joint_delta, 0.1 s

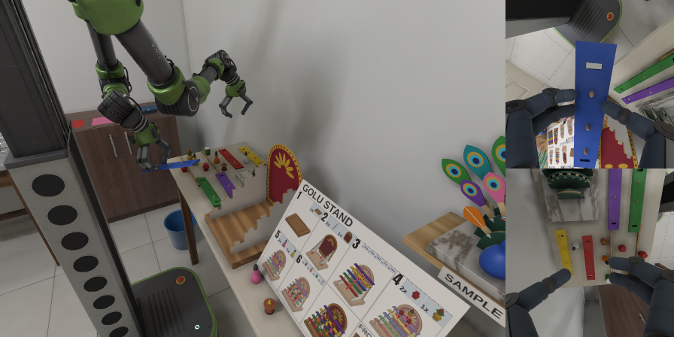R joints -48 32 72 -28 -77 -133, 531 203 269, -3 -1 -100, -100 -1 3, 49, tips 0 -33 130, 12 32 131, -12 32 131. L joints -93 -33 131 -39 -107 -51, 158 26 205, 13 -31 -94, 80 60 -8, 32, tips 0 24 128, 12 -25 131, -12 -25 131. Torso joints 786. Base. Camera 65 -823 666, 40 76 -51, 88 -47 -1

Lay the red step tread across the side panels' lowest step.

R502496507501499498501i500500500m500500500 L499504498499497499485t500494498i500505498m500505498 B500544501
